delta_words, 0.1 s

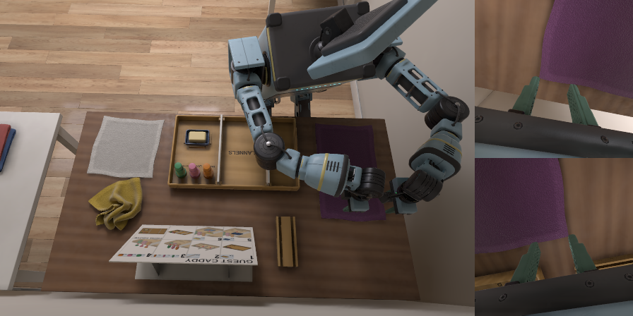R 392 1017 269, 0 100 0, -2 0 -100, 44. L 538 1015 263, 0 100 1, 1 -1 100, 44. Base. Camera 1157, 1 92 39, 100 -1 0

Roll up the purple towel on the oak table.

R right 1 down 32 near 1 L left 1 down 32 near 2 B500500500
